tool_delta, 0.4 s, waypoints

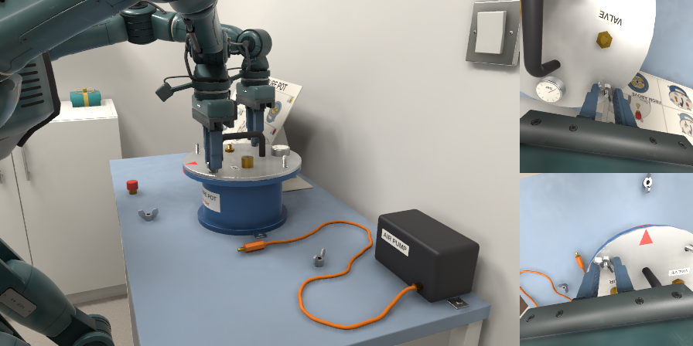R -89 245 798, -1 100 0, -40 -1 91, 24. L -11 246 992, 0 100 0, -44 0 90, 24. Base. Camera 402, 0 32 95, 100 0 0

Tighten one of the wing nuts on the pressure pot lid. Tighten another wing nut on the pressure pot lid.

R500499501500500572499 L500500500500499582499 B500500500
